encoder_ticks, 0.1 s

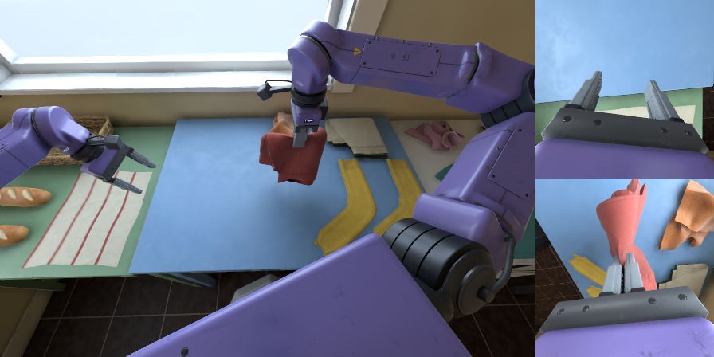R joints 136 64 60 122 76 111 -52, 410 -247 1054, 1 0 -100, 93 -36 0, 8. L joints 102 46 74 86 96 92 -124, 537 170 962, -15 -39 -91, -77 62 -14, 70. Torso joints 731. Base. Head -24 57. Camera 114 -28 1433, 49 -22 -84, -41 -91 0
3599,2780,2731,3434,2916,3309,1456,8,3210,2570,2887,3023,3144,3091,639,70,731,0,0,2048,1775,2701

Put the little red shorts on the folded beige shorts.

3659,2883,2674,3458,2841,3381,1356,4,3211,2570,2887,3024,3144,3091,640,70,731,0,0,2048,1775,2701
